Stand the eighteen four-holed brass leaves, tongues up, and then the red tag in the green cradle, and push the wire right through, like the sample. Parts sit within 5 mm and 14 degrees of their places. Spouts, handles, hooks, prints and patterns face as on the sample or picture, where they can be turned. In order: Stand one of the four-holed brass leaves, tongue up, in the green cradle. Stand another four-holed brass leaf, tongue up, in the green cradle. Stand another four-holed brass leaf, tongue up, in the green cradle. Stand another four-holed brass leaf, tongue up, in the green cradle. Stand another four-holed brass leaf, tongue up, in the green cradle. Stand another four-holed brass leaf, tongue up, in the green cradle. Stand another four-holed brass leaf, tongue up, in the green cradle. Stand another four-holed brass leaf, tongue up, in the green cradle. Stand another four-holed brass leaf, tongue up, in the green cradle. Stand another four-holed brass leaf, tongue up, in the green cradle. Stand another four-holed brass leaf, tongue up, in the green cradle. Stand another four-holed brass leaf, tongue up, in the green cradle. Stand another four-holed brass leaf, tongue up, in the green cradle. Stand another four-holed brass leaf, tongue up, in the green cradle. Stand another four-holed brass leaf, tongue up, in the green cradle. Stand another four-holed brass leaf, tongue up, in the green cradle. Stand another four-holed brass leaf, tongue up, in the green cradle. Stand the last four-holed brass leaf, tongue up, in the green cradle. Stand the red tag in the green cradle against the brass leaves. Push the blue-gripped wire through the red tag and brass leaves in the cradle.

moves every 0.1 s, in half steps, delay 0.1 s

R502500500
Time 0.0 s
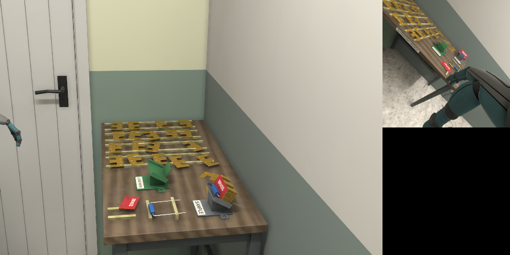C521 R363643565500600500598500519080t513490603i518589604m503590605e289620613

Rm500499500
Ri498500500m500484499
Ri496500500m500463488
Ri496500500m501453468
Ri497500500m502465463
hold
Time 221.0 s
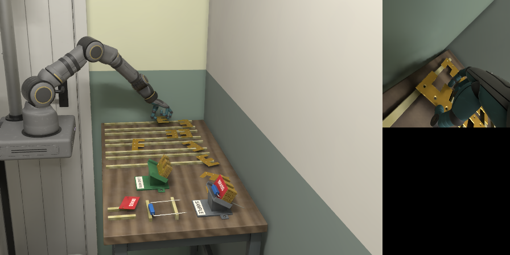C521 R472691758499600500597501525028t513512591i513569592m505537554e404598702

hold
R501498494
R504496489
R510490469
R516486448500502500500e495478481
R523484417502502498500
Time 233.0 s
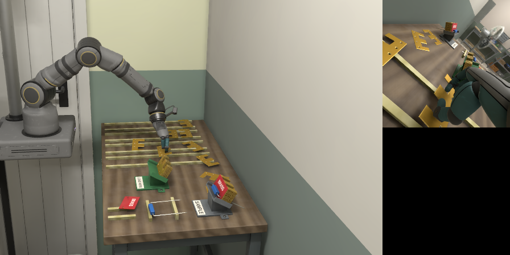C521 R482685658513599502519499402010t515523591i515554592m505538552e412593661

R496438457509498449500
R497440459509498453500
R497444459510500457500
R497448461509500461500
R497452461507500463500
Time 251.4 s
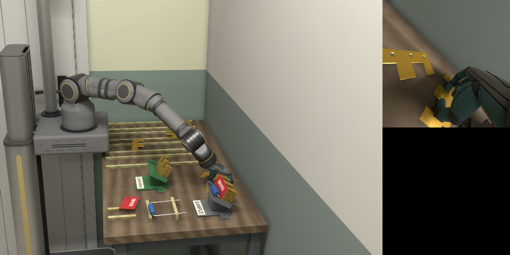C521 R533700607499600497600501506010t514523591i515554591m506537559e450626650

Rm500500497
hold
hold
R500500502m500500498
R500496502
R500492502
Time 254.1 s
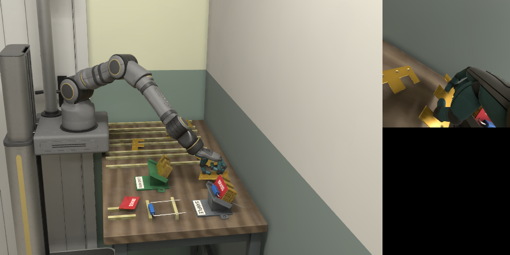C521 R526685607516599501597485480010t515523591i515554592m506538552e443603652

R469468500509526483500
R471472503509524485500
R471474501509522487500
R473474503510520488500
R473474503511522486500
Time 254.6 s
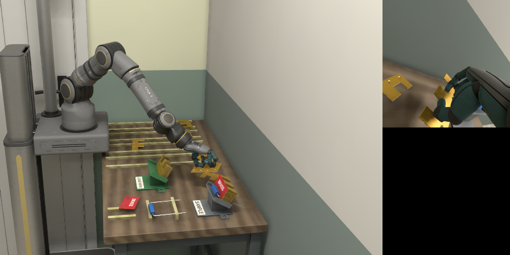C521 R520679607528596504588475460010t515523591i515554592m506538552e433593649

R471472505513524484500
R465470503516526483500
R457464502518530479500
R450460505523534476500
R446458508525538474500
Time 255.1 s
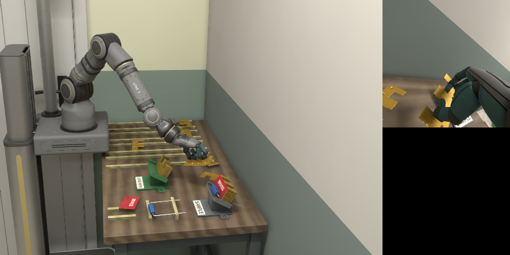C521 R513672608542590508575470441010t515523591i515554592m506538552e428586654

R439460509530540473500
R437466510534540472500
R434474514536538470500
R434482516538538471500
R435492518540536473500
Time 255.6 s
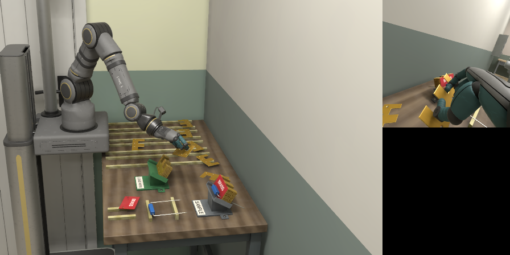C521 R499664611564576512547474415010t515523591i515554592m506538552e420577661

R437510521542532473500
R441528519539528475500
R452540517534524480500
R462540515527518485500
R477530512518510491500
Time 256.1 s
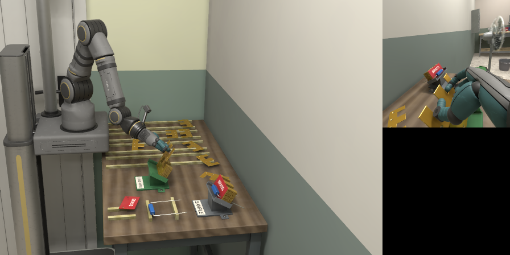C521 R487667615580558515522495403010t515523591i515554592m506538552e415575661

R489518506511506494500
R498508502
hold
hold
hold
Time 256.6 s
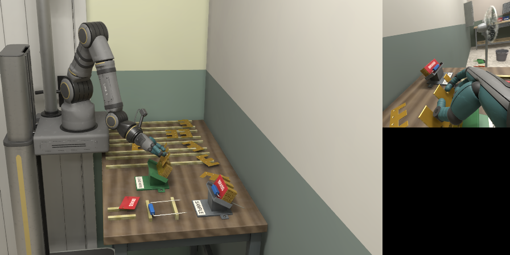C521 R484670616582554516518501402010t515523591i515554592m506538552e417577659

R500504500498500502500
R498512500497500504500
R494524499
R492532499497498504500
R490538498
R490538498
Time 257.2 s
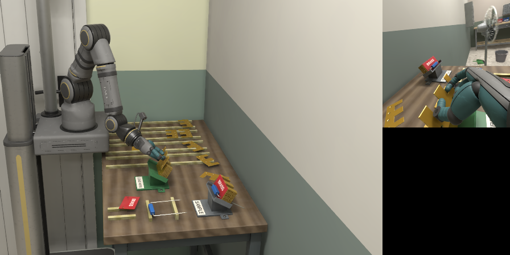C521 R483675616581556515519500402010t515523591i515554592m506538552e419578657

R490532498
R492524499
R496516499
R498510500t500504498i500495497
Rt500502499i500498499
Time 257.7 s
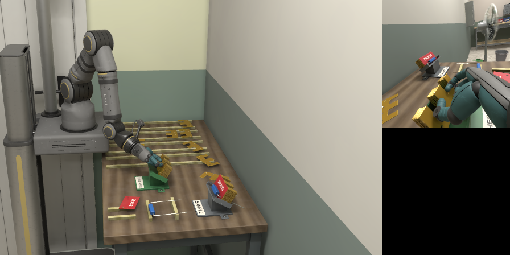C521 R481681616581556515519499402010t515523591i515554592m506538552e422582653

Rt500499500i500501500
Rt500498500
Rt500497500i500502500
Rt499495500i499507500m500499504
Rt499497500i499506500m500498506
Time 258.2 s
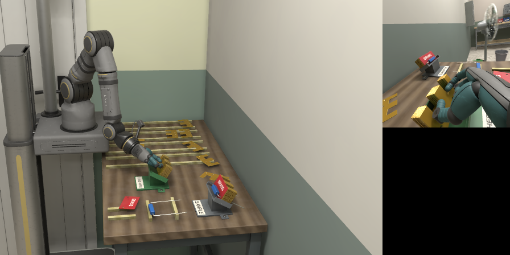C521 R481681616581556515519499402013t515521591i515555592m506538553e423583652

Rm500499507
Rm500500505
Rm500500504
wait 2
R496494499
R490488498
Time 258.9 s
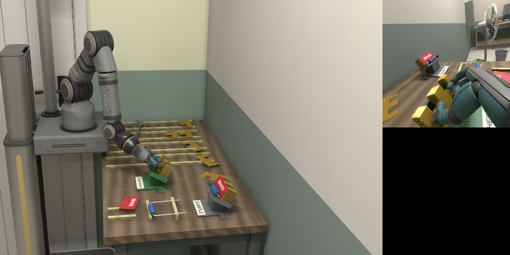C521 R481681616581556515519499402018t514518591i514561592m506536562e422583652

R482478497500500502500
R480470498
R489458506497500507500
R505450517493498513500
R532448535490494522500
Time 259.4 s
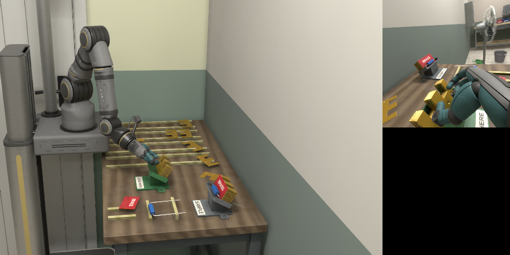C521 R478676615580558515519499402018t514518591i514561592m506536562e418578656

R551454551487492528500
R566478561485492534500
R571504566485490536500
R569526564487490536500
R566534561487490534500
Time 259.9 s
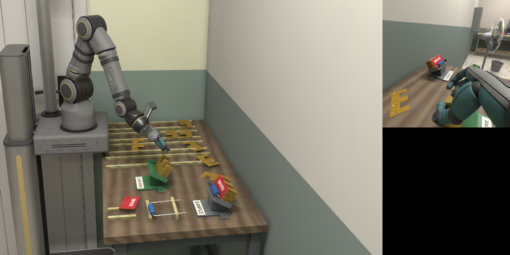C521 R488670626565575512525494403018t514518591i514561592m506536562e414572669

R562536557488490532500
R559534554488490530500
R554530549490492529500
R549528544491492527500
R545526541491492525500
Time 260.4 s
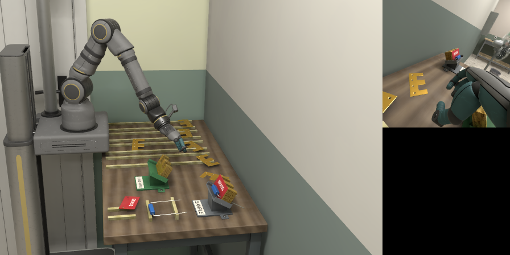C521 R501678638544589509534493406018t514518591i514561592m506536562e426576677

R542524538492492523500
R540522536494494521500
R540522536494494519500
R544526537494492521500
R547530542493492525500
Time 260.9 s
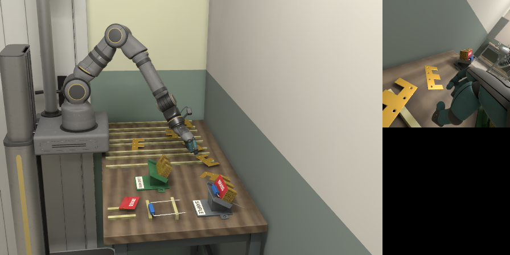C521 R510683647527596505540494409018t514518591i514561592m506536562e435583688

R556534549492490529500
R561538554494490533500
R557536554494488531500
R546532545495490528500
R531520530497492518500
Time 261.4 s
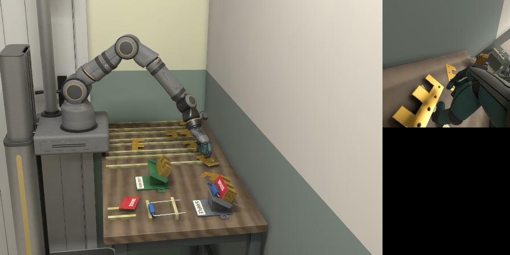C521 R521691657505600501547499412018t514518591i514561592m506536562e445593684

R517512517
R507504505
hold
R500500498500500500500
R500498498
hold
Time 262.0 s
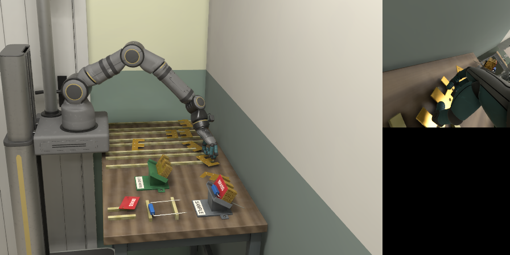C521 R525694662497600500550501414018t514518591i514561592m506536562e449598683

R500500500
R500502500
R500506500
R500510498
R498514498
R498514498
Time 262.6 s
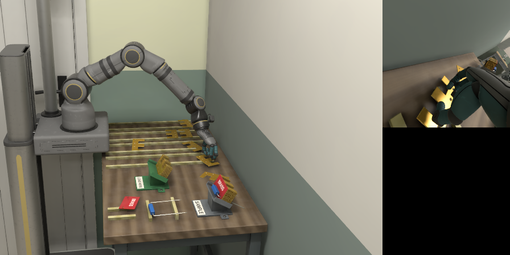C521 R525695662497600500550501414018t514518591i514561592m506536562e449599683

R498512500
hold
hold
hold
Rt501505500i501495500
hold
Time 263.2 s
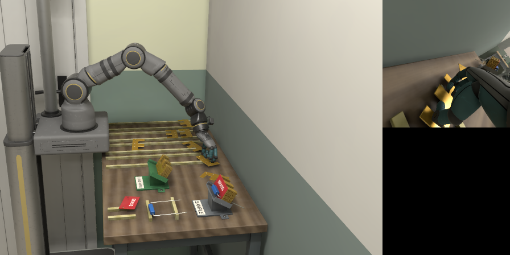C521 R525697661497600500550501414018t514518591i514561592m506536562e450600683

Ri500495500
Ri500495500
Rt500502500i500500499
Ri500500499
Rt500503499
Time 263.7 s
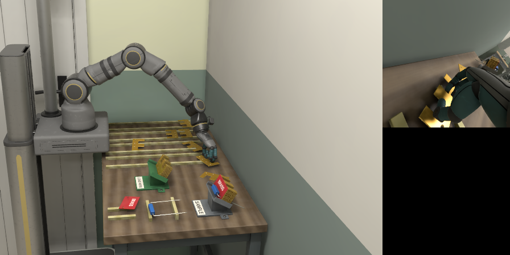C521 R525697661497600500550501414010t515524591i514556592m506536562e450600683

Rt500503500
Rt500503500
Rt499498500
Rt500500499i501497499
Rt500503498i501495498m500500498
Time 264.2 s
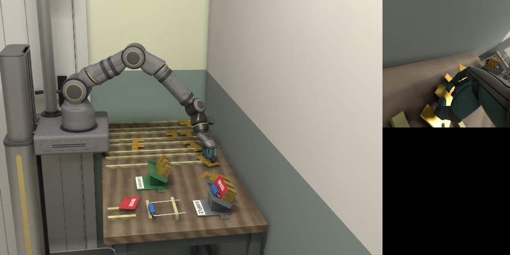C521 R525697661497600500550501414008t514525591i514557591m506536562e450600683

Rt501505498i501494498m500500497
hold
R500498498m500500497
R500494498i501494498m500500497
R500488498t500506497
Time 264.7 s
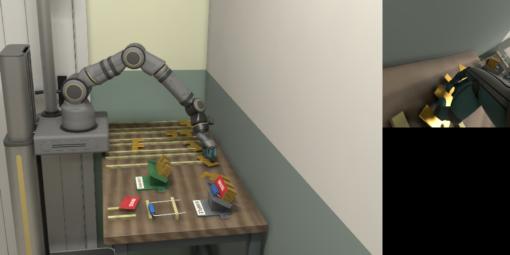C521 R525697661497600500550501414008t515525591i515556591m506536558e450600683

R500480500m500500497
R500476500
R500474500
R500476498m500501498
R500480498
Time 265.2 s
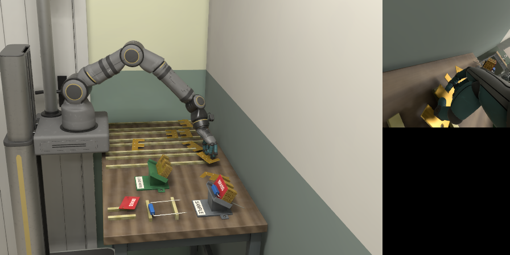C521 R525693661497600500550501414008t515525591i515556592m506536555e449597683

R500486500
hold
hold
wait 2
R500498498
R501496496501502496500
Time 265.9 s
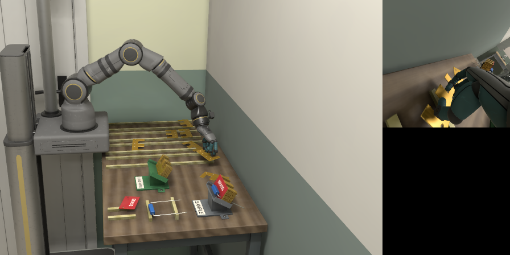C521 R525691661497600500550501414009t515525591i515556592m506537553e448596682

R500492490502502490500
R497486483503502484500
R497482475504504478500
R495478471505504472500
R493480470506506471500
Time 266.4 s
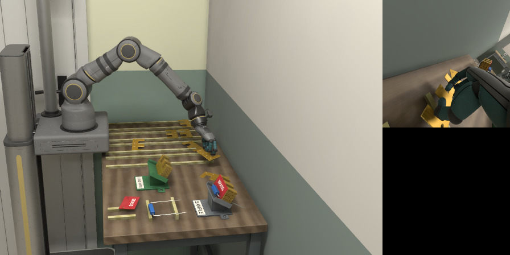C521 R525688658508600502549498413009t515525591i515556592m506537553e446593683

R493480472505504472500
R494484477504504476500
R494486478504504480500e490492529
R496490481503504482500
R495490483503504484500
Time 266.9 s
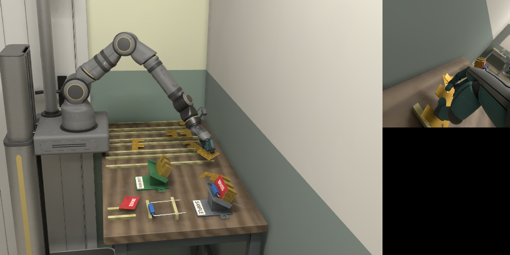C521 R524685653527596505545492411009t515525591i515556592m506537553e442589686

R495492483503502484500
R493492484505502485500e496500524
R493492484505502487500
R493492484505504487500
R493494484503504486500e496492487
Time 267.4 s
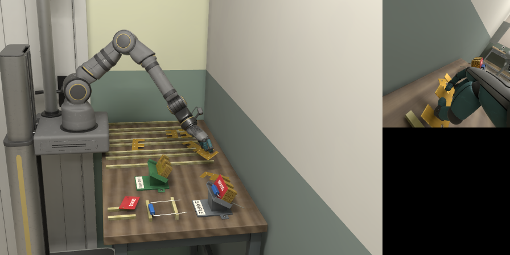C521 R523683650538592507542490410009t515525591i515556592m506537553e441589692

R493494484503504486500
R493492484505502487500
R491490482505502485500
R490488480505502483500
R488486477506502481500
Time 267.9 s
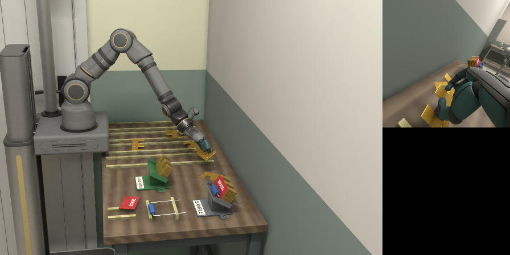C521 R522681646548588509539488409009t515525591i515556592m506537553e439586686

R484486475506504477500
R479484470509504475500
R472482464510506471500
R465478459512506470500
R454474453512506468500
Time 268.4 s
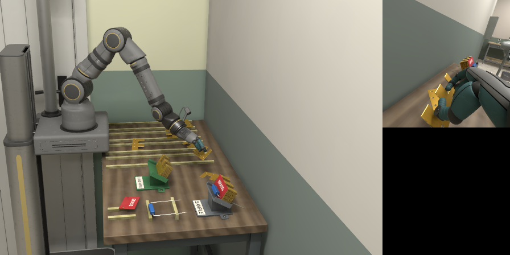C521 R518677639563577511533487407009t515525591i515556592m506537553e436583675

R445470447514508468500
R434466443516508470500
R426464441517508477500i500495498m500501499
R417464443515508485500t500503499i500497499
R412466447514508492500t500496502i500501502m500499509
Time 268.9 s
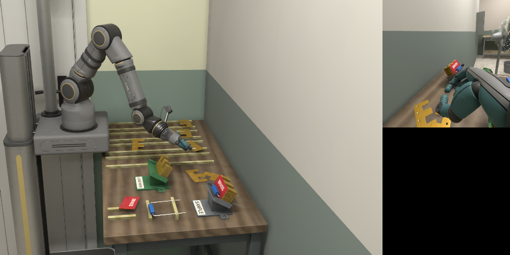C521 R504670627579559515525491404001t515530588i515550589m506538553e427579666

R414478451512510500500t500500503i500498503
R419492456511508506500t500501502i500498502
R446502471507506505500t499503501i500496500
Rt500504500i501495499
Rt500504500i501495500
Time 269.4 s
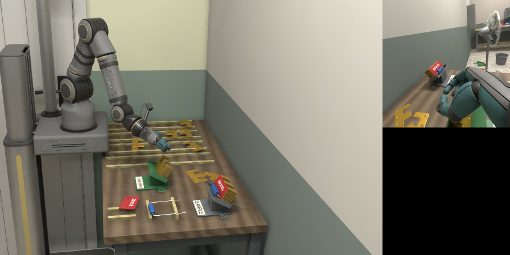C521 R488666618580558515519499402000t515531590i516547592m506536562e416574664

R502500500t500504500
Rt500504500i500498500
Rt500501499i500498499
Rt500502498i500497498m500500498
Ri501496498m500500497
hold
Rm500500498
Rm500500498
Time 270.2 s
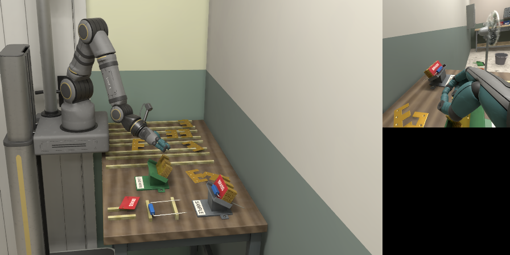C521 R488666618580558515519499402000t514534590i517543592m506537559e416574664

hold
Ri500498498
R506502503502498502500t500497500i499503499m500500501
R513504509503494505500t500490501i499512500m500500503
R528512522508488514500t500487499i498517500m499500505
R546522535512480525500t500487500i498514500
R564534551514472541500m500500502
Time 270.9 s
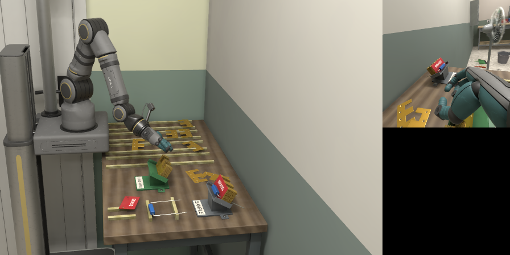C521 R490668621576562520523503403009t514524590i515556591m505536561e416574664

R570546558514466556500i499503500
R571560556503468570500
R565574545490472575500
R562588528471480576500e607558526
R559590511456488569500e622574554
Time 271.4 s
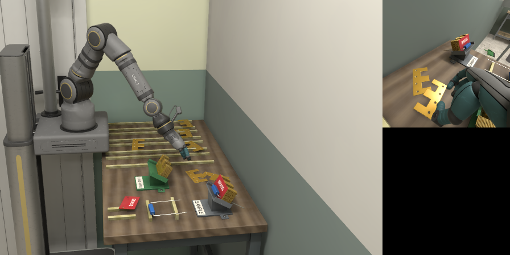C521 R504681632534587535539521410018t514518590i514561591m505536562e424579662

R556576496449496553500
R547556489451500533500
R533534488464502518500
R518518491478502508500
hold
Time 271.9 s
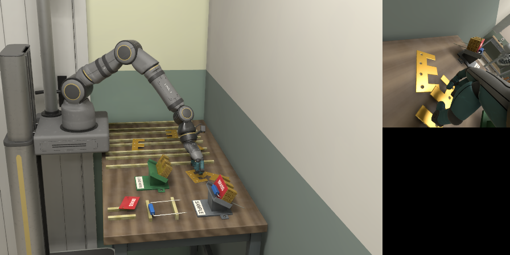C521 R513696631503600505537504407018t514518590i514561591m505536562e446594674

R502502498496500499500
hold
hold
hold
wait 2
R498502498
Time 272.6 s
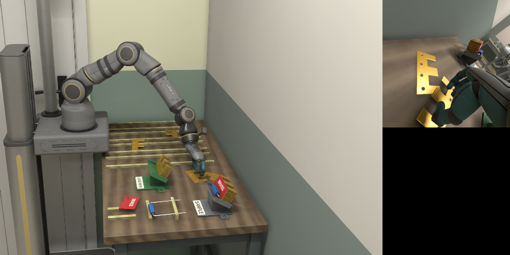C521 R514696631503600502537501407018t514518590i514561591m505536562e447596676

R496506497
R496510497
R496514499498500502500
R498512500
R500510500
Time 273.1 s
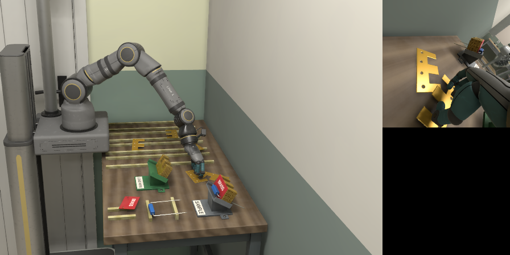C521 R513698630502600502537501407018t514518590i514561591m505536562e448597676

R500506500
hold
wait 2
Rt500503500i500498500
Rt500505500i500495500
hold
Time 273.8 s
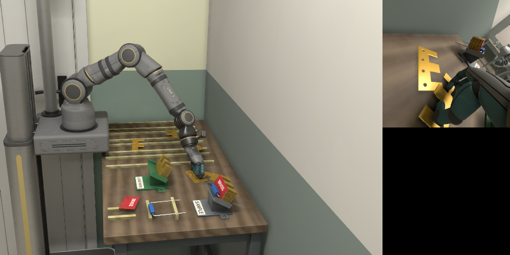C521 R513699630502600501537501407016t514519590i514560591m505536562e449598677

Rt500503500i500495500
Rt500502500i500495500
Ri500495500
Rt500499500i500499500
Rt500501499i500498499m500500499
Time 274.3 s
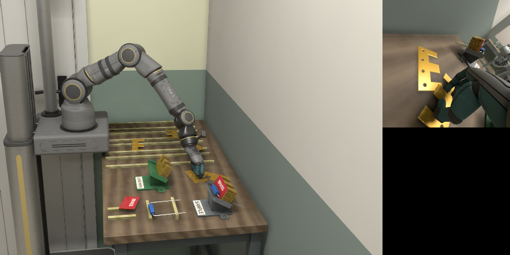C521 R513699630502600501537501407010t514522591i515554592m505536562e449598677

Rt501504498i501496498m500500497
Rt501505498i501495498
Rt500505498i501495497m500500497
Rt500507497i501493497m500500497
R500498500
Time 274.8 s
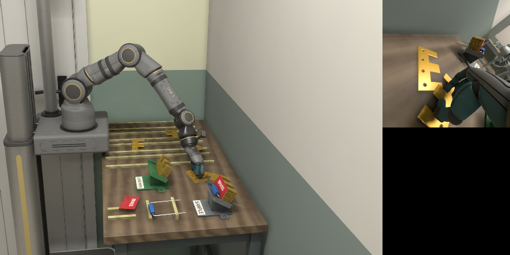C521 R513699630502600501537501407010t515523591i515554592m505536559e449598677

R500496500m500500497
R500492500
R500484498
R500478498m500500498
R498474498
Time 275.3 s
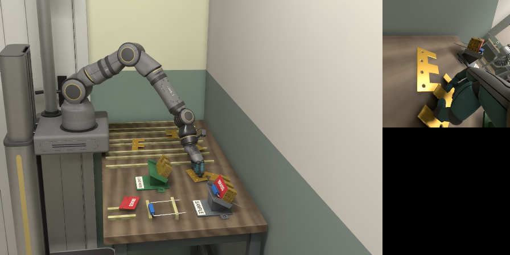C521 R513698630502600501537501407009t515523591i515554592m506537555e448597677

R498474500
R498478500m500501499
R500484500
hold
hold
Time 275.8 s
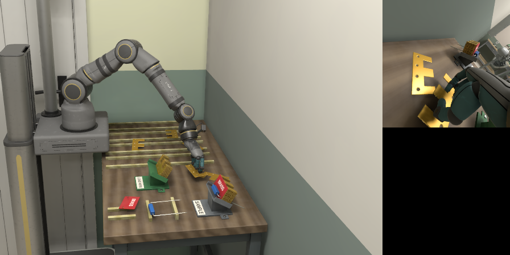C521 R513693630502600501537501407010t515523591i515554592m506537553e446594676

hold
R498496498500500498500
R497492495501502496500
R492480486502502490500
R486468475503504482500
R477450463505504472500
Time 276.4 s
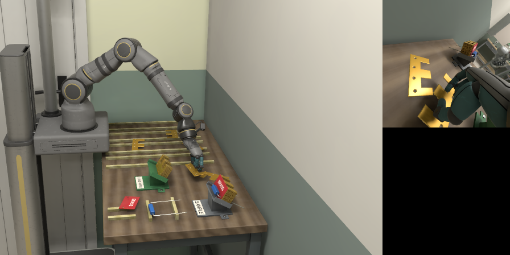C521 R512691629506600502536500407010t515523591i515554592m506537553e445593676

R469436458509506465500
R464430456509506461500
R463432460509508461500
R461438468509508463500
R461444472509508465500
